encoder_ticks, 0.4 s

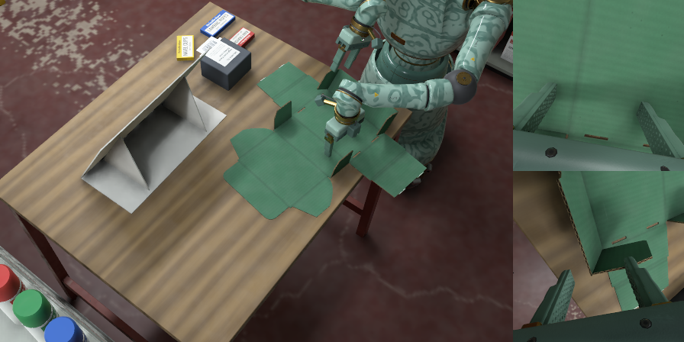R joints 97 10 -83 118 110 -136 65, 466 6 82, 43 -2 -90, 90 -5 43, 60. L joints 96 25 -81 70 115 -110 -12, 639 170 15, 0 0 -100, -100 3 0, 96. Torso joints 177. Base. Camera 1545 756 1459, -38 -39 -84, -72 69 1
3149,2167,1109,3388,3300,500,2783,60,3139,2334,1125,2839,3360,791,1909,96,177,0,0,2048

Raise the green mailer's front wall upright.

3129,2124,1151,3264,3269,503,2684,60,3132,2338,1124,2848,3351,798,1903,97,175,0,0,2048
